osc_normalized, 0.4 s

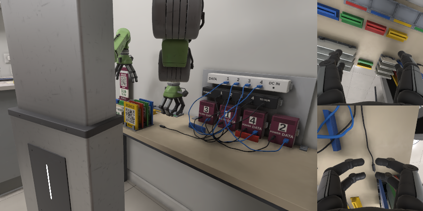R 422 -48 77, -1 1 -100, -93 37 1, 22, tips 18 -19 131, 18 19 131, -18 19 131, -18 -18 131. L 559 342 208, 2 1 -100, 1 -100 -1, 126, tips 18 74 147, 18 -74 147, -18 -74 147, -18 74 147. Base. Camera -404 -408 367, 85 45 -26, 47 -88 2

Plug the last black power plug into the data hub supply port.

[-0.011, 0.141, -0.313, -0.004, -0.005, 0.193, 0.66, 0.000, 0.000, 0.000, 0.000, 0.000, 0.000, 0.000, 0.000, 0.000, 0.000, 0.000, 0.000, 0.001, 0.002, -0.001, 0.000, 0.000, 0.000, -1.00, 0.000, 0.000, 0.000, 0.000, 0.000, 0.000, 0.000, 0.000, 0.000, 0.000, 0.000, 0.000, 0.000, 0.000, 0.000]
